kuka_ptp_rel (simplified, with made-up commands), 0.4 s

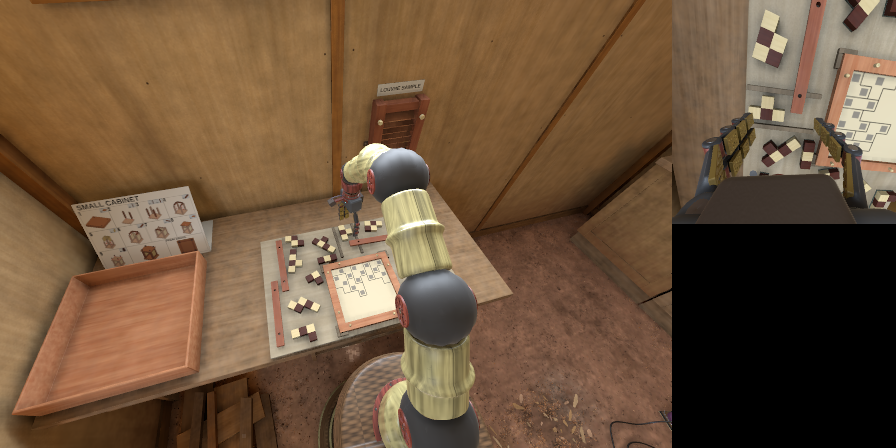R joints 0 38 23 72 0 48 75, 717 -2 125, -2 0 -100, -97 -25 2, 95. Torso joints 299. Base. Camera 57 178 965, 62 -11 -78, -18 -98 0

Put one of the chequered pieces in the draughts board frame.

PTP_REL {A1 -1.41, A2 7.56, A3 -0.78, A4 -6.20, A5 -0.65, A6 -0.82, A7 9.64}
